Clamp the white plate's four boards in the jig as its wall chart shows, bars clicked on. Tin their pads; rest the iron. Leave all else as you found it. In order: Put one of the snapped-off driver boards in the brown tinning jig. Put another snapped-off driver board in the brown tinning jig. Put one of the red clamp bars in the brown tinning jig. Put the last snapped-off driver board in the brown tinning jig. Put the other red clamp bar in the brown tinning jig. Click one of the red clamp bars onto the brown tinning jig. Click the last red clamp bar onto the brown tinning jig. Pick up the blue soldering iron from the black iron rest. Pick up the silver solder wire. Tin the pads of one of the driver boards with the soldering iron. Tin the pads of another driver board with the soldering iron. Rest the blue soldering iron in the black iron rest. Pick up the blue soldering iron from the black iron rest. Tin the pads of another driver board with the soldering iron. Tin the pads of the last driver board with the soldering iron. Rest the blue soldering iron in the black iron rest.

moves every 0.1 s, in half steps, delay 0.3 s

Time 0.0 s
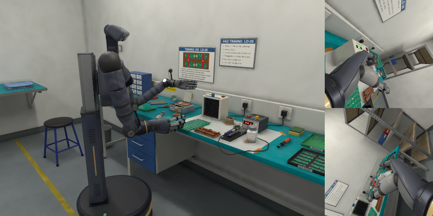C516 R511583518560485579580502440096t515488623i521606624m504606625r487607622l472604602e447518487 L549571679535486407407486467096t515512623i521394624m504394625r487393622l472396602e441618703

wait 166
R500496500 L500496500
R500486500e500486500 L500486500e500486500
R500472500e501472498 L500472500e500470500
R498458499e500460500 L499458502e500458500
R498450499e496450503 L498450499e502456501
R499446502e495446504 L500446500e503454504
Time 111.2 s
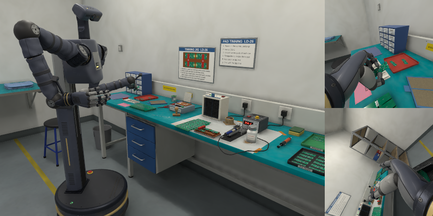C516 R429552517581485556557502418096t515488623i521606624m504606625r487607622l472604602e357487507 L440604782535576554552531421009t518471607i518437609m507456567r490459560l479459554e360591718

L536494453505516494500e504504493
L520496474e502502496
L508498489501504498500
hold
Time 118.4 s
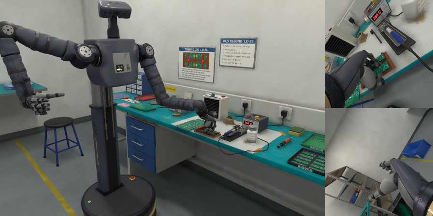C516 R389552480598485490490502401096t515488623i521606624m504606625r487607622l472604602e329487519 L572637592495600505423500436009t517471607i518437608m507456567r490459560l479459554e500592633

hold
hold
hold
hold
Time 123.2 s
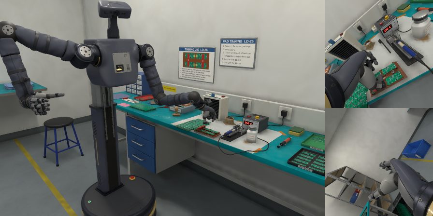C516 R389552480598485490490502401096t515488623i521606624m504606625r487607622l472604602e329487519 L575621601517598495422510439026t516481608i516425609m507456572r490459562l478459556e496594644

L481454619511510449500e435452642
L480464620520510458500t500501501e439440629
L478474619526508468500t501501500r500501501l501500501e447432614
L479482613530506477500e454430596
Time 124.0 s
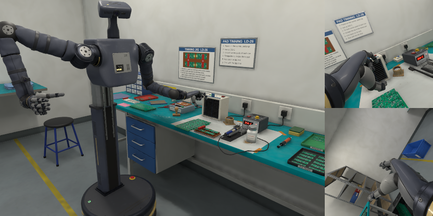C516 R389552480598485490490502401096t515488623i521606624m504606625r487607622l472604602e329487520 L570601648570571503436565460045t515494621i515412622m507456574r490460566l479460559e472578699

hold
hold
hold
B499500502
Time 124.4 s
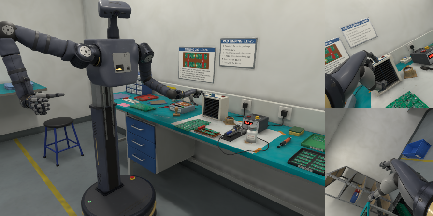C516 R389552480598485490490502401096t515488623i521606624m504606625r487607622l472604602e329487519 L568600658574567510439572468045t515494620i515412622m507456574r490460566l478461560e467570707

B494500510
B487500522
L495500504 B479499536
R498498504 B472499547
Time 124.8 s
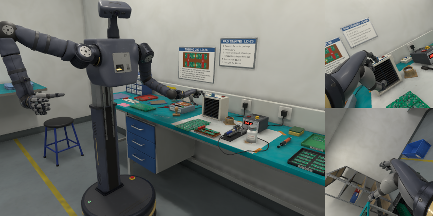C516 R389552480598485490490502400096t515488623i521606624m504606625r487607622l472604602e329487519 L568600659573567510439572467045t515494620i515412622m507456574r490460566l478461560e467570707

L497498505 B466498557
B461498564
R500500500 L499500502 B458497571
R500500500 B455497575
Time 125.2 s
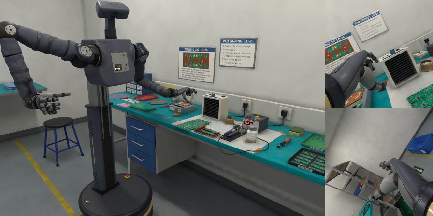C516 R397552484599485501502502400096t515488623i521606624m504606625r487607622l472604602e332487517 L554600682572567519443572461045t515494620i515412622m507456574r490460566l478461560e452570717

B453497578
L497498501 B453497577
B454497577
B456497573
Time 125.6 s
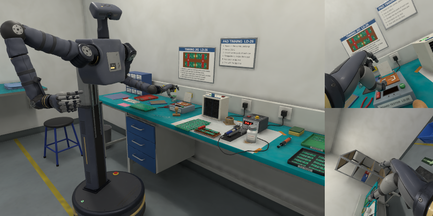C516 R411552494596485522523502403096t515488623i521606624m504606625r487607622l472604602e340487511 L522600721566567533452572449045t515494620i515412622m507456574r490460566l478461560e416569732

B460497567
B464498559
L504500497 B470498548
B477499538
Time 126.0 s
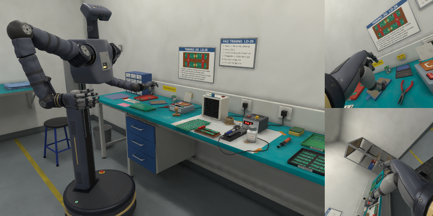C516 R423552506589485543544502410096t515488623i521606624m504606625r487607622l472604602e350487508 L480600752557567547465572440045t515494620i515412622m507456574r490460566l478461560e374569740

R501500498 B484499526
L505500498 B491499514
R501502498 L505500498
hold
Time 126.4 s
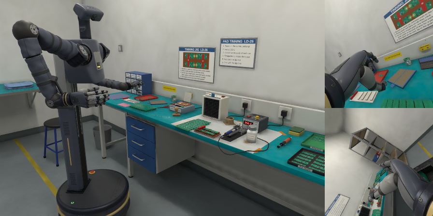C516 R428552515582485555556502417096t515488623i521606624m504606625r487607622l472604602e357487507 L451600767550567555474572436045t515494620i515412622m507456574r490460566l478461560e345569740

L503502499
hold
hold
hold
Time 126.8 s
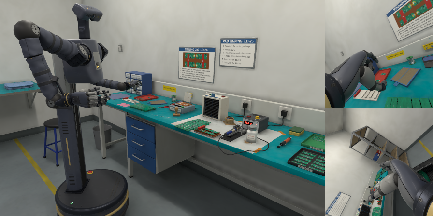C516 R429552516581485556557502418096t515488623i521606624m504606625r487607622l472604602e357487507 L449600768549567555475572435045t515494620i515412622m507456574r490460566l478461560e341570739

hold
hold
L487500516502500505500
L473502533502500513500
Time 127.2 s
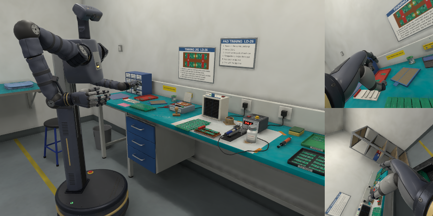C516 R429552516581485556557502418096t515488623i521606624m504606625r487607622l472604602e357487507 L449600768549567555475572435045t515494620i515412622m507456574r490460566l478461560e341570739

L456504554505502521500
L442506571504502527500e465426536
L435510586502504530500e458432519
L436514593499504531500e455458488
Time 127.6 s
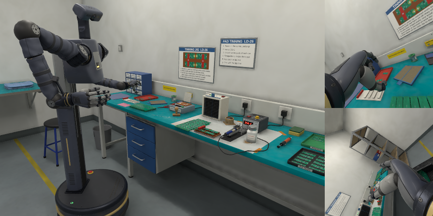C516 R429552516581485556557502418096t515488623i521606624m504606625r487607622l472604602e358487507 L445601772545569556470571436045t515494620i515412622m507456574r490460566l478461560e339567741

L436520597492504532500e459478474
L437522598484506530500e472474488
L443528601476506528500e488462514
L449534602471506525500e506452537
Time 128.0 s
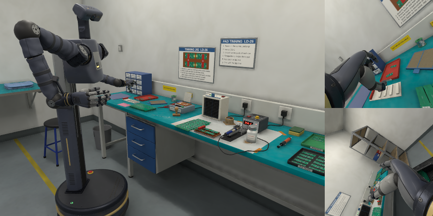C516 R429552516581485556557502418096t515488623i521606624m504606625r487607622l472604602e358487507 L431604791530578555453563438045t515494620i515412622m507456574r490460566l478461560e330554744

L455534594471506521500e516458542
L461530583472504519500e522474536
L465528572474504516500e526486532
L467530559478506511500e527488530
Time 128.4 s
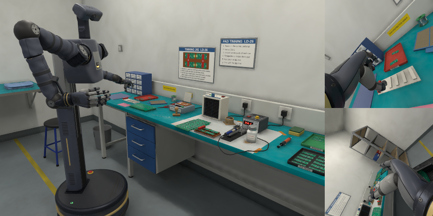C516 R429552516581485556557502418096t515488623i521606624m504606625r487607622l472604602e358487507 L419611812516591539439540431045t515494620i515412622m507456574r490460566l478461560e327546746

L467534550482506509500e528488528
L466536548482504509500e532488530
L469536542483504507500e534490529
L471536534485504503500e533496524
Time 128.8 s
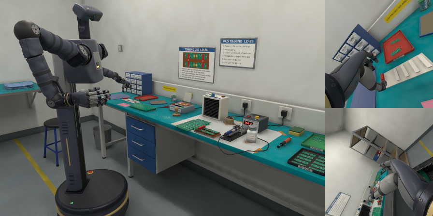C516 R429552516581485556557502418096t515488623i521606624m504606625r487607622l472604602e358487507 L411618826507597522433521429045t515494620i515412622m507456574r490460566l478461560e333542754

L472536533488502501500e528522510
L474534529488502501500e525552495
L479528523490504502500e524562488
L486520513493504501500e520546488
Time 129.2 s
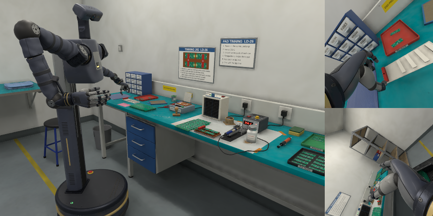C516 R429552516581485556557502418096t515488623i521606624m504606625r487607622l472604602e358487507 L404625834504599510431510429045t515494620i515412622m507456574r490460566l478461560e340540760

L493510505e510520494
hold
hold
hold
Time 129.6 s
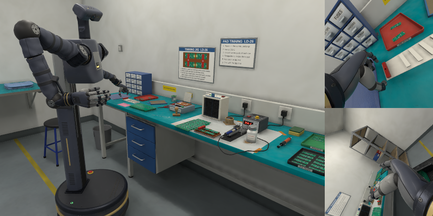C516 R429552516581485556557502418096t515488623i521606624m504606625r487607622l472604602e357487507 L400631838504600503429505430045t515494620i515412622m507456574r490460566l478461560e345550758

hold
hold
hold
hold
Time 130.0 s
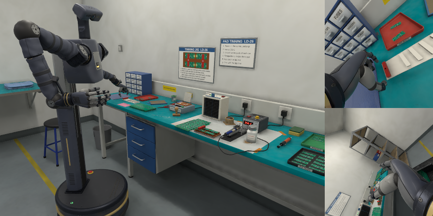C516 R429552516581485556557502418096t515488623i521606624m504606625r487607622l472604602e358487507 L400631838504600504429505430045t515494620i515412622m507456574r490460566l478461560e345551758

hold
hold
hold
hold
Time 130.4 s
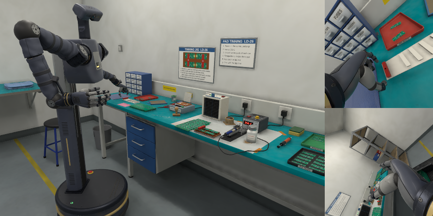C516 R429552516581485556557502418096t515488623i521606624m504606625r487607622l472604602e358487507 L400631838503600504429505430045t515494620i515412622m507456574r490460566l478461560e345551758

hold
L513512498500502500500
L523526494500504500500
L521528495
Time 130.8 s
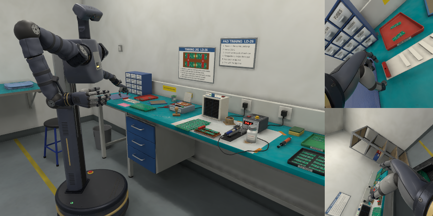C516 R429552516581485556557502418096t515488623i521606624m504606625r487607622l472604602e358487507 L400631838503600504429505430045t515494620i515412622m507456574r490460566l478461560e345551758

L511524497500502500500
L504522497
L501520498
L500512500
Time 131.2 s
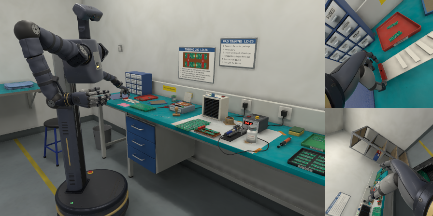C516 R429552516581485556557502418096t515488623i521606624m504606625r487607622l472604602e358487507 L403635838503600504428505431045t515494620i515412622m507456574r490460566l478461560e348554758

hold
Lt499500501
Lt499498498i500504494
Lt500494491i500505492
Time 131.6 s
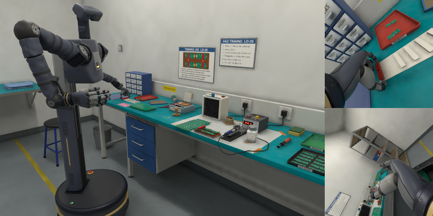C516 R429552516581485556557502418096t515488623i521606624m504606625r487607622l472604602e358487507 L404639837504600504428505431045t515494620i515412622m507456574r490460566l478461560e351557757

Li500505492
Lt501497496i500501499
Lt500497504i500507502m500500499r500500499l501500499
Lt500491504i501513501m500500497r500500497l501500497
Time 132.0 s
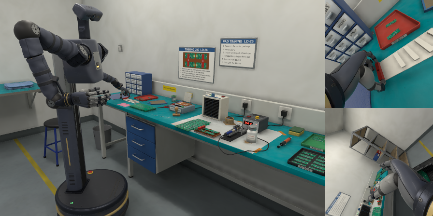C516 R429552516581485556557502418096t515488623i521606624m504606625r487607622l472604602e358487507 L404639837504600504428505431039t515490615i515416615m507456574r490460566l478461560e351557757

Lt501486502i502517499
Lt501484499i502514498m500500497r500500497l501500497
Lt501483497i502514496m500500497r500500497l501499497
Lm500500497
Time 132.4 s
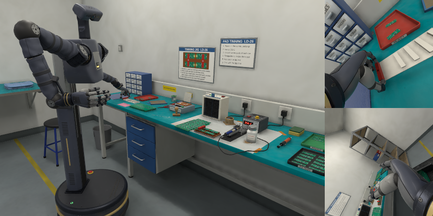C516 R429552516581485556557502418096t515488623i521606624m504606625r487607622l472604602e358487507 L404639837504600504428505431038t515491617i515418616m507456572r490460564l479461558e351557757

Lm500500497r500500497l500500498
Lm500500497l500500498
Lm500500497r500499497l500500498e501510494
Le505530482
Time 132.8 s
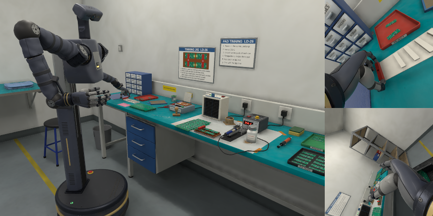C516 R429552516581485556557502418096t515488623i521606624m504606625r487607622l472604602e358487507 L404639837504600504428505431037t515490617i515418616m507456568r490460561l479460555e351557757

Lm500499498l500499499e513548471
Le524554467
Lm500499498r500499499l500499499e530554468
Le538552470
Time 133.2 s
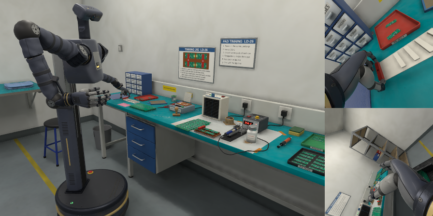C516 R429552516581485556557502418096t515488623i521606624m504606625r487607622l472604602e358487507 L404639837504600504428505431037t515489617i515418615m507456565r490460558l479460552e351560756

Le545548474
Lr499499499l500499499e551542477
Le558536481
Le563530483
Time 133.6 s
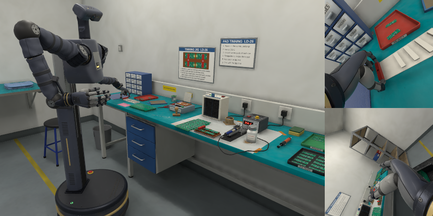C516 R429552516581485556557502418096t515488623i521606624m504606625r487607622l472604602e358487507 L404639837504600504428505431038t515490617i515418615m507455562r490459557l478459551e357571749

Le567524488
Le568518491
Le570508496
Le572500501
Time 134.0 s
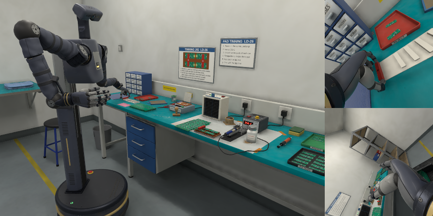C516 R429552516581485556557502418096t515488623i521606624m504606625r487607622l472604602e358487507 L404639837504600504428506431038t515490617i515418615m507455562r490458556l478458551e369579744

Le571494506
Le570488509
Le567480515
Le563472517
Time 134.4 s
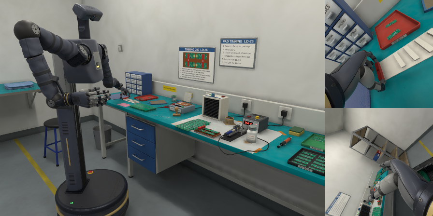C516 R429552516581485556557502418096t515488623i521606624m504606625r487607622l472604602e358487507 L404639837504600504428506431038t515490617i515418615m507455562r490458556l478458551e384581743

Le559466522
L500500500e554460526
L502494501e543464521
L503476499e528482508
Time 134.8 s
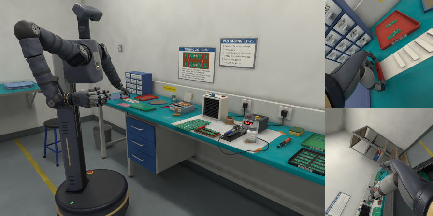C516 R429552516581485556557502418096t515488623i521606624m504606625r487607622l472604602e358487507 L404639837504600504428506431038t515490617i515418615m507455562r490458556l478458551e398577746

L505460496502500501500e529496492
L515450485507498499500
L533442468514496498500
L549428449522494496500
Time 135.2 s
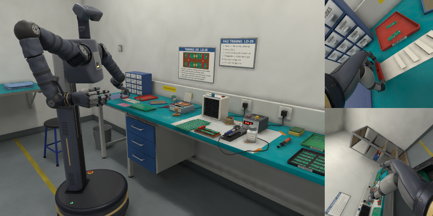C516 R429552516581485556557502418096t515488623i521606624m504606625r487607622l472604602e358487507 L404636837504600504428506431038t515490617i515418615m507455562r490458556l478458551e407571750

L561422430530492491500
L563428414534490482500e600500387
L564438400537490477500e590494376
L562448395539490473500e582478374
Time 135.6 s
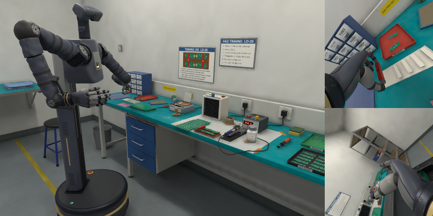C516 R429552516581485556557502418096t515488623i521606624m504606625r487607622l472604602e357487507 L411622830506598517431516430038t515490617i515418615m507455562r490458556l478458551e421572740

L565456394536492469500e569470373
L566462395531492467500e554466375
L571468395522492466500e550450386
L574474399511492465500e563412422
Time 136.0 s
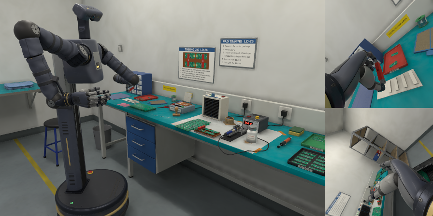C516 R429552516581485556557502418096t515488623i521606624m504606625r487607622l472604602e357487507 L425609810520588544441547434038t515490617i515418615m507455562r490458556l478458551e441571714

L578482403502494465500e565386462
L575488413497496467500e556382489
L565492428495498470500e539400507
L548494448496500478500e522434509
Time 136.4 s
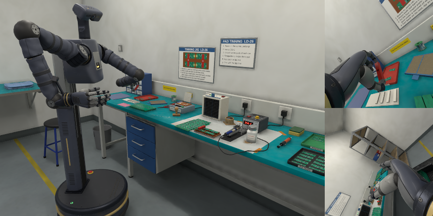C516 R429552516581485556557502418096t515488623i521606624m504606625r487607622l472604602e358487507 L441601788536574557459568439038t515490617i515418615m507455562r490458556l478458551e454558692

L530498468496500487500e510466498
L515500485e503486499
hold
hold
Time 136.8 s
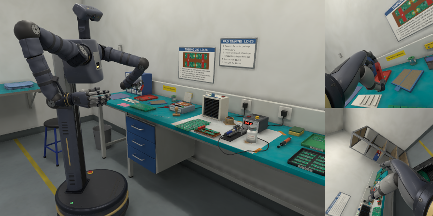C516 R429552516581485556557502418096t515488623i521606624m504606625r487607622l472604602e358487507 L453599774549567556473572436038t515490617i515418615m507455562r490458556l478458551e463538691

hold
hold
hold
B503500496
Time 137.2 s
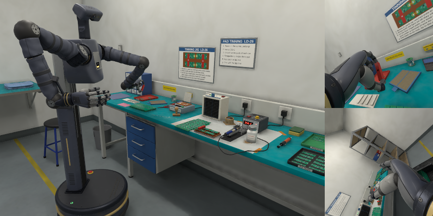C516 R429552516581485556557502418096t515488623i521606624m504606625r487607622l472604602e358487507 L455599773550567555474572436038t515490617i515418615m507455562r490458556l478458551e463536690

B508500486
B516500475
R502502496 B523499467
L506500497 B530499460
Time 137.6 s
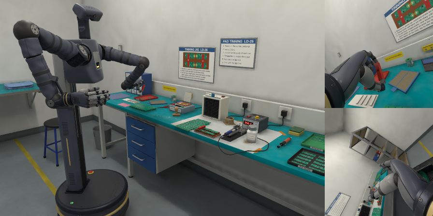C516 R427552515582485555556502417096t515488623i521606624m504606625r487607622l472604602e357487507 L457599772550567554473572436038t515490617i515418615m507455562r490458556l478458551e464536690

B536499454
R502500501 B541499446
R500500500 L503500499 B544499437
L502500496 B546499431
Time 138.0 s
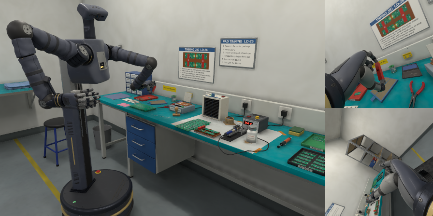C516 R421552506589485543544502410096t515488623i521606624m504606625r487607622l472604602e350487508 L485599756557567547465572440038t515490617i515418615m507455562r490458556l478458551e479536676

B547498427
B547498426
L500498500501502498500 B545498428
B542499432
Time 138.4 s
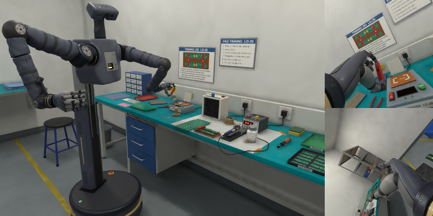C516 R412552494596485524525502403096t515488623i521606624m504606625r487607622l472604602e343487510 L526600726566567534453572449038t515490617i515418615m507455562r490458556l478458551e502535649

L497500501500500500500 B539499437
B534499444
B528500452
L498498504 B521500464
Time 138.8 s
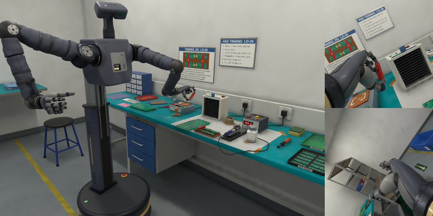C516 R399552484599485503504502400096t515488623i521606624m504606625r487607622l472604602e335487514 L561599686572567519444572460038t515490617i515418615m507455562r490458556l478458551e521536616

B514500475
R500498504 B506501486
R503498504 L497500505
hold
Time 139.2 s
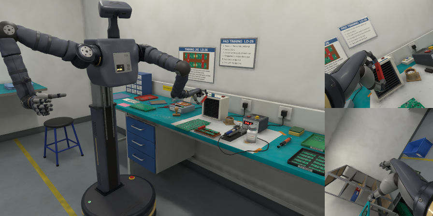C516 R391552480599485491491502400096t515488623i521606624m504606625r487607622l472604602e331487518 L576599660574567511439572468038t515490617i515418615m507455562r490458556l478458551e528536593

hold
hold
hold
hold
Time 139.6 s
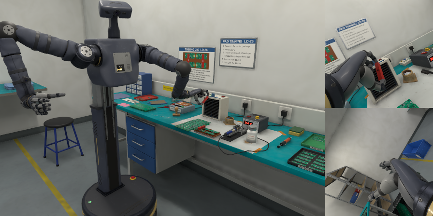C516 R390552480598485490490502401096t515488623i521606624m504606625r487607622l472604602e330487519 L577599658574567509439572468038t515490617i515418615m507455562r490458556l478458551e529536590

hold
B500500500
hold
hold
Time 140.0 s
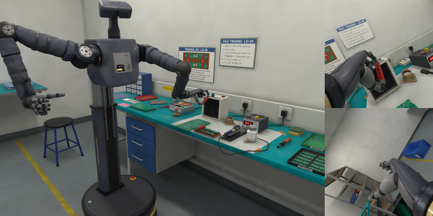C516 R390552480598485489490502401096t515488623i521606624m504606625r487607622l472604602e329487519 L577599657574567509439572468038t515490617i515418615m507455562r490458556l478458551e529536589

hold
hold
hold
hold
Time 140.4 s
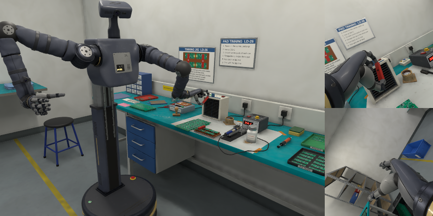C516 R390552480598485489490502401096t515488623i521606624m504606625r487607622l472604602e329487519 L577599657574567509439572468038t515490617i515418615m507455562r490458556l478458551e529536589

hold
Lt500484498r500499500
hold
hold
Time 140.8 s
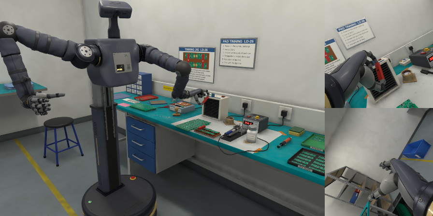C516 R390552480598485489490502401096t515488623i521606624m504606625r487607622l472604602e329487519 L577599658574567509439572468038t515490617i515418615m507455562r490458556l478458551e529536589

hold
hold
hold
hold
